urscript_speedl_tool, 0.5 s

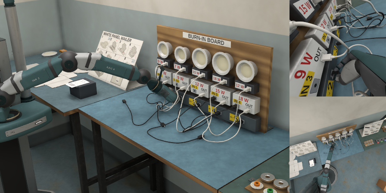R 136 754 1816, 52 48 71, 50 50 -71, 3, tips 11 34 124, 16 57 126, 7 45 62. Base. Camera 802, -2 38 93, 100 5 0

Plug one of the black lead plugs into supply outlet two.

speedl(in_tool([0.000, -0.001, 0.003, 0.00, 0.00, 0.00]), a=5)
rq_move(255)
set_thumb([0.000, 0.000, 0.000])
set_index([0.000, 0.000, 0.000])
set_middle([0.000, 0.000, 0.000])
set_base([0.000, 0.000, 0.002])
